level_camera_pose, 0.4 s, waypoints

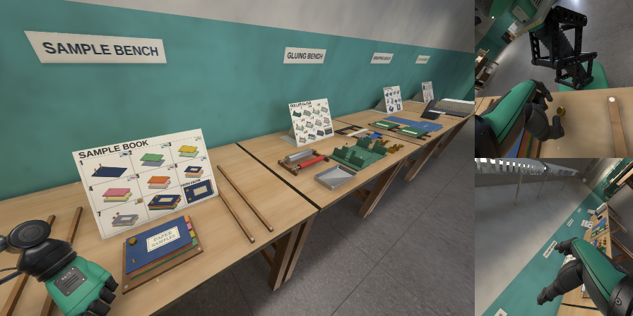R 302 -122 93, -52 -8 85, 84 -20 50, 96, tips 15 -12 123, 21 106 124, 4 106 125, -13 107 122, -28 104 102. L -314 490 122, 1 100 1, -89 0 46, 20, tips 17 -23 106, 17 -71 108, 7 -44 74, -10 -41 65, -22 -40 59. Base. Camera 1337, 1 53 85, 100 -1 0
R575470273448492585584480550096t500500500i500500500m500500500r500500500l500500500 L421622280501600501411500546020t500500500i500500500m500500500r500500500l500500500 B500500500

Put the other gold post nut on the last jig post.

L422631281m500500499l500500499
